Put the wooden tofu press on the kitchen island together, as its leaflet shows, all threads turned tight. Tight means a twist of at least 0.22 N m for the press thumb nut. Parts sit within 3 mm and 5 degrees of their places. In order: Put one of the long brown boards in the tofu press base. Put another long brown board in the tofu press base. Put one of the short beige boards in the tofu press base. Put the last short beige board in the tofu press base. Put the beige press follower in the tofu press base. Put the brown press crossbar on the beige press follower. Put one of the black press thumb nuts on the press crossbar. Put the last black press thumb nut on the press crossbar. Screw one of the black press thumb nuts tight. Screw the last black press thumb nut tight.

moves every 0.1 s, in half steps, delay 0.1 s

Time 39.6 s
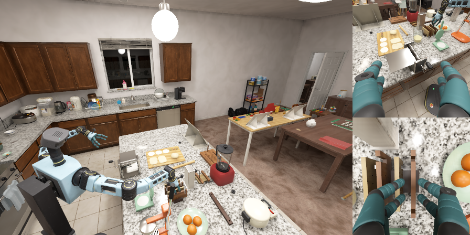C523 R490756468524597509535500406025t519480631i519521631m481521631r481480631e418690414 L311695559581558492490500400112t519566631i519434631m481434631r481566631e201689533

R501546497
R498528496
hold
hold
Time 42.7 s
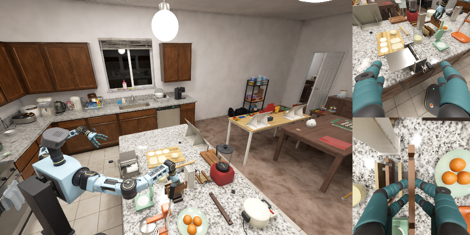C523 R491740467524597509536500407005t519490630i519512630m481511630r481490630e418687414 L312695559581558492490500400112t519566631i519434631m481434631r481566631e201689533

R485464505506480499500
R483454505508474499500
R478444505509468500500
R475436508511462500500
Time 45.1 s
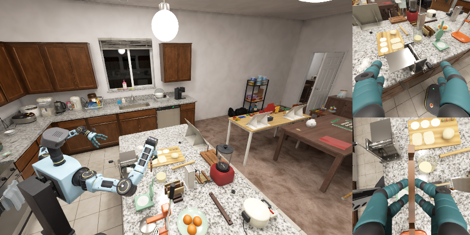C523 R435688490482590539597509524005t519490630i519511630m481511630r481490630e417681411 L311695559581558492490500400112t519566631i519434631m481434631r481566631e201689533

R365504545495468493500
R365508545495470493500
R364510544495472493500
R365512545493472494500
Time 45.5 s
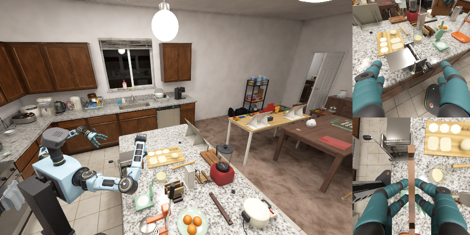C523 R414689498480592533591505541005t519490630i519511630m481511630r481490630e418681416 L311695559581558492490500400112t519566631i519434631m481434631r481566631e201689533

R365512545492472492500
R365512545494472492500e506494578
R365512545494474492500e502494586
R366512543495474493500
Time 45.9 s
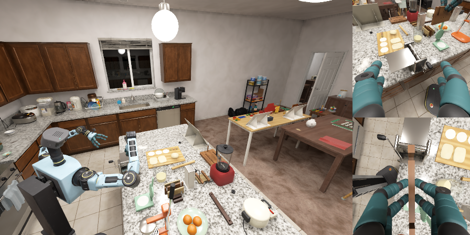C523 R395691505480594527585503553005t519490630i519511630m481511630r481490630e420681425 L311695559581558492490500400112t519566631i519434631m481434631r481566631e201689533

R373512540495476493500
R385512537495478493500
R401510532496480495500
R413508527497484497500
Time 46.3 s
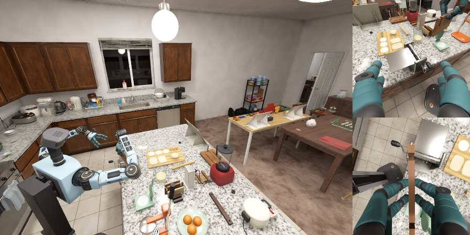C523 R375693511482596521577501564005t519490630i519511630m481511630r481490630e419680441 L311695559581558492490500400112t519566631i519434631m481434631r481566631e201689533

R430506519498486496500
R447504514499490498500
R466502508
hold
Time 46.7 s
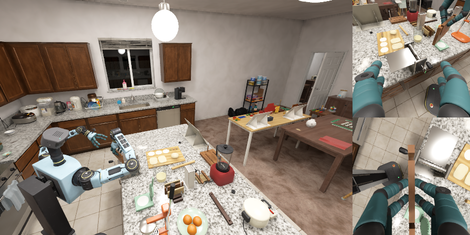C523 R364694515482597518572500570005t519490630i519511630m481511630r481490630e415679452 L311695559581558492490500400112t519566631i519434631m481434631r481566631e201689533

hold
hold
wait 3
R500500496
R502500495
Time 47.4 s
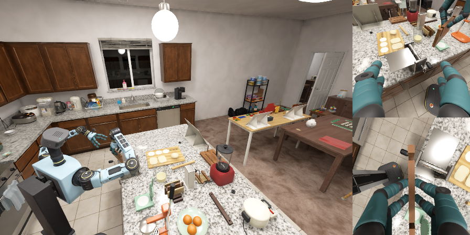C523 R362695516482597518571501570005t519490630i519511630m481511630r481490630e415679454 L311695559581558492490500400112t519566631i519434631m481434631r481566631e201689533

Rt500518491m500468479
hold
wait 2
B500500499
B500500495
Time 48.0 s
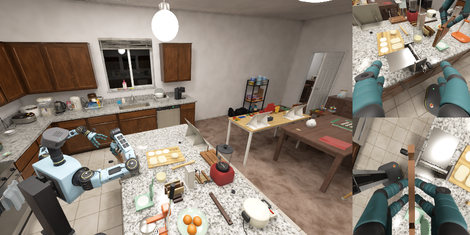C523 R363695515481597518571501570005t519490630i519511630m481511630r481490630e415679453 L311695559581558492490500400112t519566631i519434631m481434631r481566631e201689533

B500500489
B500501482
B500501476
B500501471
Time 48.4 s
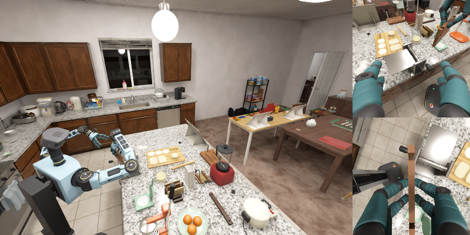C523 R366695512482597519574501567005t519490630i519511630m481511630r481490630e415679450 L316695558581558489486500401112t519566631i519434631m481434631r481566631e204689536

B501501465
B501501460
B501501454
B500501449
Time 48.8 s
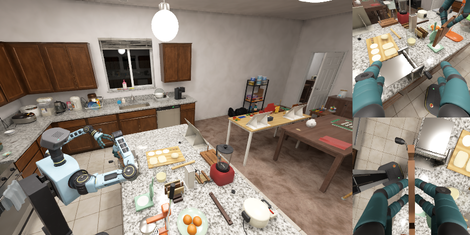C523 R373695504484597520581501559005t519490630i519511630m481511630r481490630e415679437 L328695555579558480476500403112t519566631i519434631m481434631r481566631e214689544

B500501445
B501501440
B501502436
B501502432
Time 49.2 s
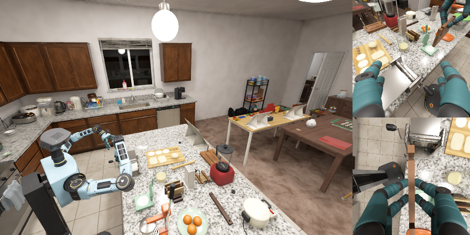C523 R383695489488597523590501544005t519490630i519511630m481511630r481490630e413679417 L347695547575558467459500409112t519566631i519434631m481434631r481566631e232689556

B501502428
B501502425
B501502422
B501501420
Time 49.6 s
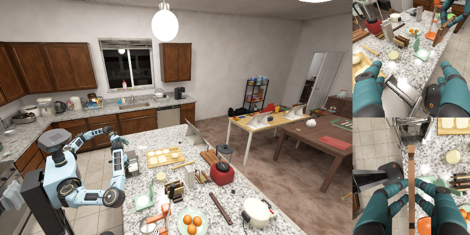C523 R391695469493597525597501523005t519490630i519511630m481511630r481490630e405679392 L369695533566558451440500420112t519566631i519434631m481434631r481566631e258689566

B501502418
B501502416
B501502415
B501502415
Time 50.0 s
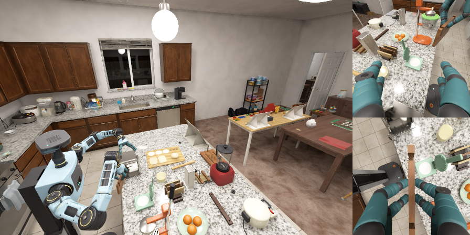C523 R395695444500597526600501498005t519490630i519511630m481511630r481490630e390679366 L390695511551558436422500437112t519566631i519434631m481434631r481566631e290689571

B501502414
B501502414
B501502414
B501502415
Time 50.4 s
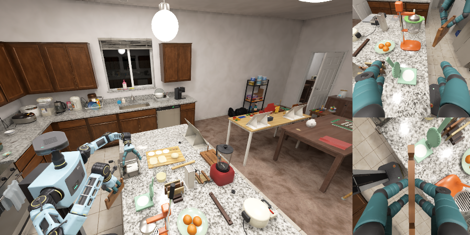C523 R392695417506597525596501473005t519490630i519511630m481511630r481490630e367679344 L404695484533558425409500459112t519566631i519434631m481434631r481566631e323689567

B501502417
B500502419
B500502421
B501502424
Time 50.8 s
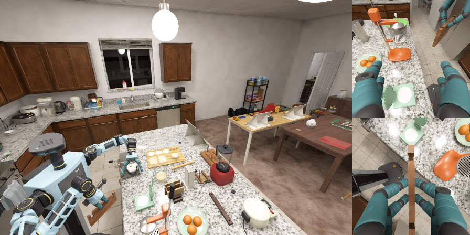C523 R383695393512597523586501450005t519490630i519511630m481511630r481490630e340679328 L411695455514558419401500483112t519566631i519434631m481434631r481566631e354689556

B501502427
B501502430
B501501433
B501501438
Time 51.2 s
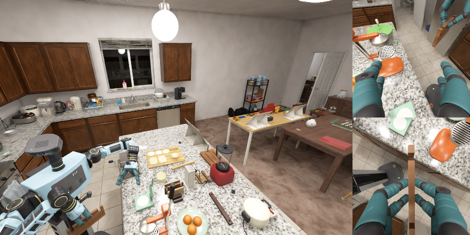C523 R369695373517597519572501430005t519490630i519511630m481511630r481490630e308679319 L411695426494558418400500507112t519566631i519434631m481434631r481566631e382689535

B500501442
B500502447
B501502452
B501501457
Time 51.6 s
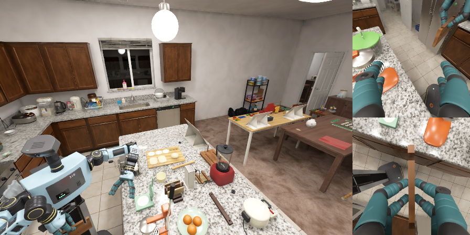C523 R358695363520597516561501421005t519490630i519511630m481511630r481490630e292679319 L407695409482558420402500522112t519566631i519434631m481434631r481566631e393689523

B500501462
B500501467
B500501473
B500500480
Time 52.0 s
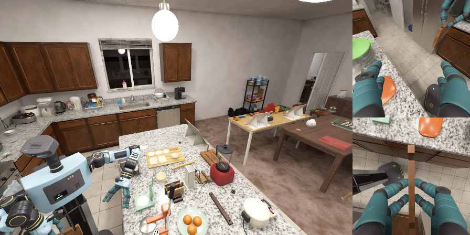C523 R349695356522597514552501414005t519490630i519511630m481511630r481490630e278679320 L403695396474558423405500532112t519566631i519434631m481434631r481566631e403689511

B500500486
Rt500517492i500468478 B501500491
hold
hold
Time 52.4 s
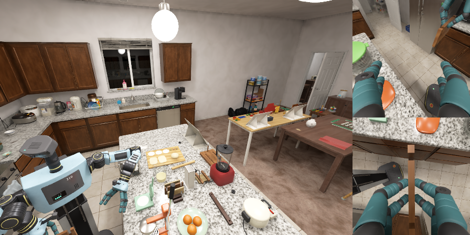C523 R346695354522597513548501413005t519489630i519511630m481511630r481490630e272679320 L401695392471558424407500536112t519566631i519434631m481434631r481566631e406689505

hold
hold
hold
hold
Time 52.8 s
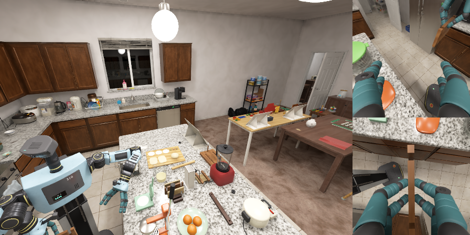C523 R346695354522597513549501413005t519489630i519511630m481511630r481490630e272679320 L402695392471558424407500536112t519566631i519434631m481434631r481566631e406689505

hold
L507500510503494501500t500492500i500508500m500508500r500492500
L518502521504488505500t500488500i500512500m500512500r500488500
L530504533507480506500t500488500i500512500m500512500r500488500
L537506541508474509500t500489500i500511500m500511500r500489500
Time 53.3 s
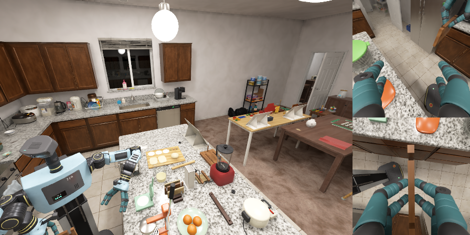C523 R346695354522597513549501413005t519489630i519511630m481511630r481490630e272679320 L404695394473558423405498532098t519557631i519442631m481442631r481558631e405688508

L546508550511468510500t500489500i500511500m500511500r500489500
L552510556514464512500t500489500i500511500m500511500r500489500
L559510562514460513500t500489500i500511500m500511500r500489500
L563510564516458513500t500489500i500511500m500511500r500489500
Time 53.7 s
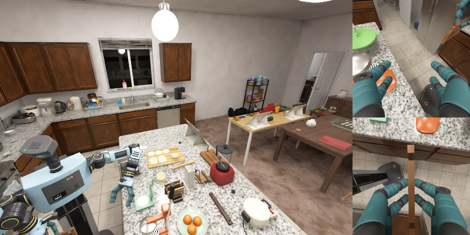C523 R346695354522597513549501413005t519489630i519511630m481511630r481490630e272679320 L411696401482561423402492517076t519545631i519453631m481453631r481547631e402687513

L566510567517456514500t500489500i500511500m500511500r500489500
L566510567517454514500t500488500i500511500m500511500r500489500
L568510566517454514500t500488500i500512500m500512500r500488500
L568510566516454513500t500489500i500512500m500512500r500488500
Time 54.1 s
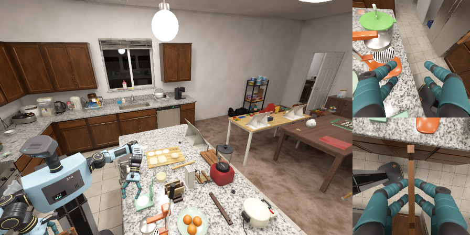C523 R346695354522597513549501413005t519489630i519511630m481511630r481490630e272679320 L422698411495567426402483491050t519532631i519465632m481465632r481535632e397684520

L568512566516454513500t500494500i500511500m500511500r500489500
L565512565516456513500t500496499i500506499m500506499r500494499
L566512567517454514500t500496499i500504499m500504499r500496499
L565514565517454514500t500499500
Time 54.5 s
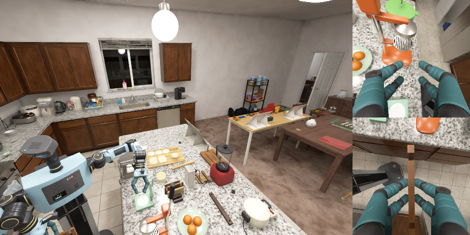C523 R346695354522597513549501413005t519489630i519511630m481511630r481490630e272679320 L436701424509574434411477462027t519521631i519478631m481478631r481522631e394683524

L565516565517454514500i500501500m500501500r500499500
L565518565517454514500
L564520566516454513500
L564522566516454513500
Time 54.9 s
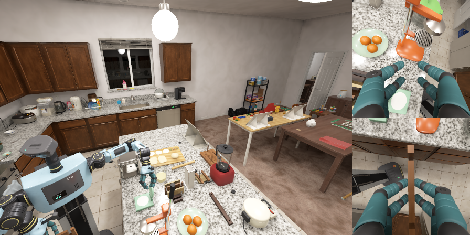C523 R346695354522597513549501413005t519489630i519511630m481511630r481490630e272679320 L446703433517580443424474441025t519520631i519479631m481479631r481521631e394682524

L561526565516454513500
L561528565516454513500
L558534564516454513500
L556538565516454513500
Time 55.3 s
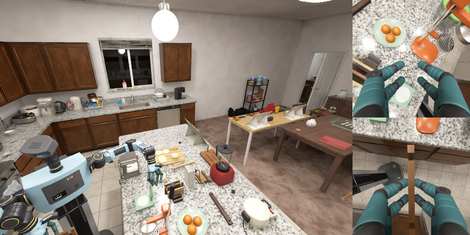C523 R346695354522597513549501413005t519489630i519511630m481511630r481490630e272679320 L457708445524586456444475421025t519520631i519479631m481479631r481521631e394683523

L555542566517454510500
L555548566517454510500
L550554565517454510500
L548562566517454508500
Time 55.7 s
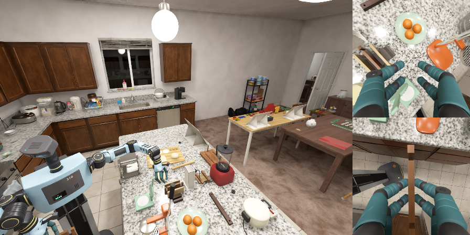C523 R346695354522597513549501413005t519489630i519511630m481511630r481490630e272679320 L467715456527592470468479407025t519520631i519479631m481479631r481521631e396684521

L543572564516454506500
L539582566516452506500
Ri500469479 L534592564516454506500
L531594563515454504500
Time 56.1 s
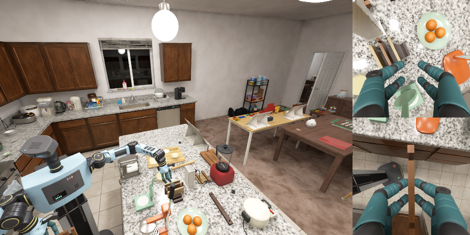C523 R346695354522597513549501413005t519489630i519511630m481511630r481490630e272679320 L475726467528595486495486401025t519520631i519479631m481479631r481521631e398686519

L529590557515458504500e514512481
L524580551514464503500e513512479
L520566541512470502500e516514476
L515554535509476500500
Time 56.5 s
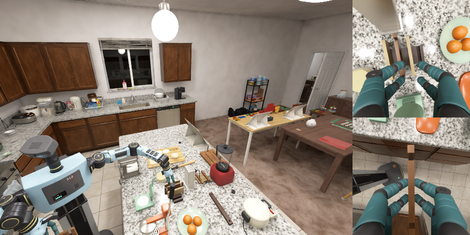C523 R346695354522597513549501413005t519489630i519511630m481511630r481490630e272679320 L481741477526597500520495402025t519520631i519479631m481479631r481521631e400689516

L509542526507482501500
L506530519506486499500
hold
L500506504502496499500
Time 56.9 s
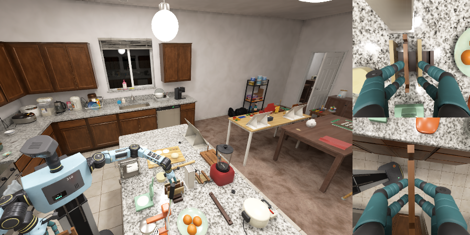C523 R346695354522597513549501413005t519489630i519511630m481511630r481490630e272679320 L484750483524597508532499405025t519520631i519479631m481479631r481521631e401691513

hold
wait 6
L495496498
hold
hold
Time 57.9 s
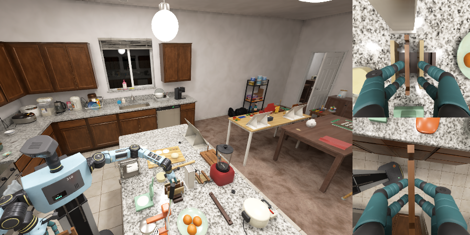C523 R346695354522597513549501413005t519489630i519511630m481511630r481490630e272679320 L484750483525597509533500406025t519520631i519479631m481479631r481521631e402691513

hold
L496514506500498500500
L497532512
L498552516500496500500
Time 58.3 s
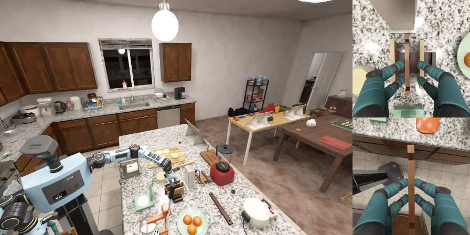C523 R346695354522597513549501413005t519489630i519511630m481511630r481490630e272679320 L484751484524597509534500406025t519520631i519479631m481479631r481521631e401691513

L498560516
L498558512500498500500
L496548506
L497530503
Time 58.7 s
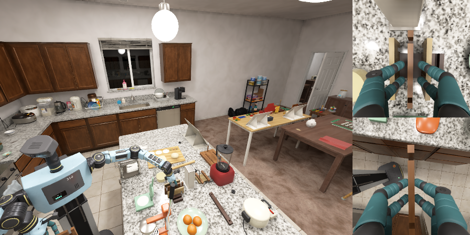C523 R346695354522597513549501413005t519489630i519511630m481511630r481490630e272679320 L484761486524597509535500406025t519520631i519479631m481479631r481521631e402694513

L496514502
hold
Lt500495500i500505500m500505500r500495500
hold
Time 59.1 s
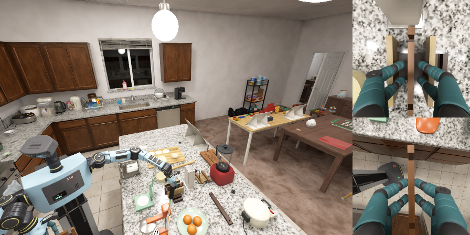C523 R346695354522597513549501413005t519489630i519511630m481511630r481490630e272679320 L484764486524597509535500406025t519520631i519479631m481479631r481521631e402695512

Lt500494500i500505500m500505500r500495500
Lt500494500i500505500m500505500r500495500
Lt500494500i500505500m500505500r500495500
Li500505500m500505500r500495500
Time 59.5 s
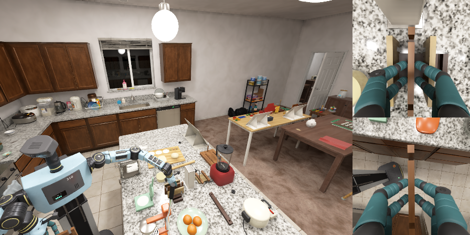C523 R346695354522597513549501413005t519489630i519511630m481511630r481490630e272679320 L484764486524597509535500406012t519513631i519485631m481485631r481515631e402695512

Lt500499500i500503500m500503500r500498500
Lt500491495i500513494m500513494r500488494
Lt500483491i500524487m500524487r500477487
Lt500482490i500526485m500525486r500475486
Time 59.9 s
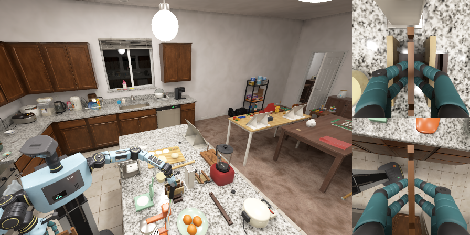C523 R346695354522597513549501413005t519489630i519511630m481511630r481490630e272679320 L484764486524597509535500406006t519510631i519488631m481488631r481511630e402695512

Li500525486r500477487
L496494500t500482491i500527485m500526485r500475486
L496488500i500528484m500527484r500474485
L496472500t500481490i500528483
L497450499
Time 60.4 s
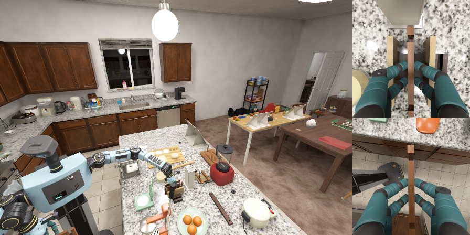C523 R346695354522597513549501413005t519489630i519511630m481511630r481490630e272679320 L484763486524597509535500406006t519510630i519488631m481489630r481511630e402695512

L497424499
L497402499
L496394500
L496398500
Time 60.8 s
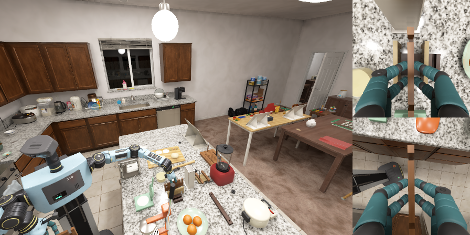C523 R346695354522597513549501413005t519489630i519511630m481511630r481490630e272679320 L484751486524597509535500406006t519510630i519488631m481489630r481511630e401692514

L496428500
hold
L498484501
hold
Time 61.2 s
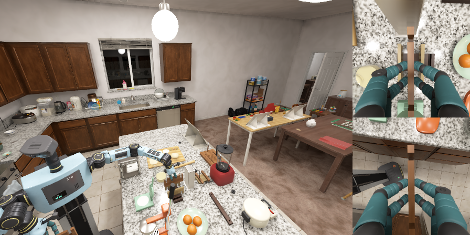C523 R346695354522597513549501413005t519489630i519511630m481511630r481490630e272679320 L484740486524597509535500406006t519510630i519488631m481489630r481511630e401689514

hold
hold
L493480490497500499500
L491462480495500498500
L491442469489500496500
